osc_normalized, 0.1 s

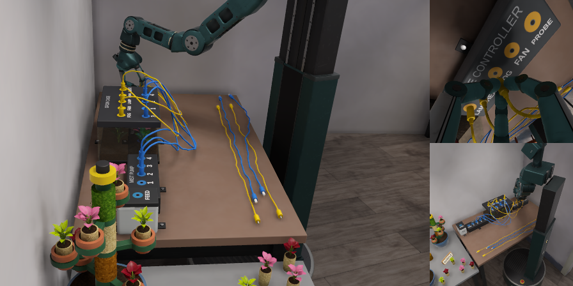R 346 -404 872, -36 10 -93, -90 24 37, 7, tips 0 -10 149, 11 6 150, -11 6 150. Base. Camera 954 1228 1529, -46 -77 -45, -88 47 8

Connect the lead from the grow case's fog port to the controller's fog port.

[0.000, 0.000, 0.000, 0.000, 0.000, 0.000, 0.73, 0.000, 0.000, 0.000, -0.011, 0.007, -0.007, 0.007, 0.000, -0.013, 0.000, 0.000, 0.000]
